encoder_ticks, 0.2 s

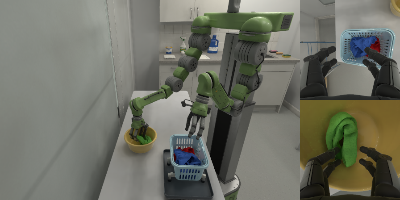R joints -10 35 -3 52 32 -102 16, 593 -107 51, 0 0 -100, 90 43 0, 49, tips 18 -32 146, 18 32 147, -18 32 146, -18 -32 146. L joints 7 -18 44 113 106 156 163, 454 270 303, 36 15 -92, -43 -85 -30, 71, tips 18 43 146, 18 -43 147, -18 -43 146, -18 43 146. Torso joints 792. Base. Camera 904 804 821, -36 -82 -45, -91 41 -2
1936,2451,2015,2642,2410,890,2229,49,18,-32,146,18,32,147,-18,32,146,-18,-32,146,2129,1842,2546,3328,3257,3824,3902,71,18,43,146,18,-43,147,-18,-43,146,-18,43,146,792,0,0,2048

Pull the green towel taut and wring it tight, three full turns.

1935,2455,2010,2633,2402,905,2223,49,18,-33,146,18,33,147,-18,33,147,-18,-33,146,2129,1842,2546,3328,3257,3824,3902,71,18,44,146,18,-44,146,-18,-44,146,-18,44,146,792,0,0,2048
